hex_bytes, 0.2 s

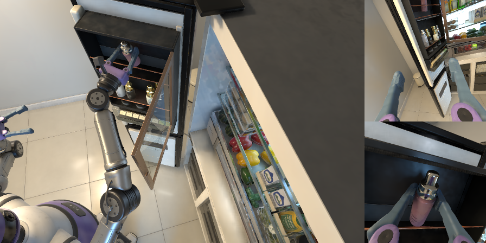R -162 534 549, 39 -17 91, 92 5 -38, 33. L -614 793 404, 88 9 47, 46 6 -88, 100. Camera 862, 4 89 46, 100 -4 0

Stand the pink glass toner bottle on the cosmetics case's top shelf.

7AB7F48507F56887C6FF9800800800800800800000
